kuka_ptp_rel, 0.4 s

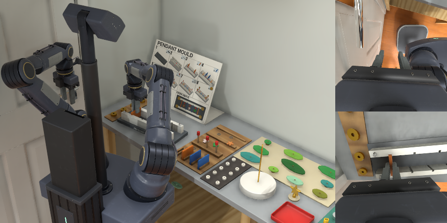R joints -40 72 13 52 -27 74 62, 473 206 60, 0 0 -100, -9 -100 0, 7. L joints 15 -32 -4 125 -21 81 -21, 184 342 213, 0 0 -100, -9 -100 0, 41. Torso joints 475. Camera -1077 -991 1236, 71 47 -52, 55 -84 0

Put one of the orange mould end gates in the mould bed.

R: PTP_REL {A1 0.01, A2 -0.05, A3 -0.01, A4 0.08, A5 0.01, A6 -0.04, A7 0.00}
R: GRIP(18.0)
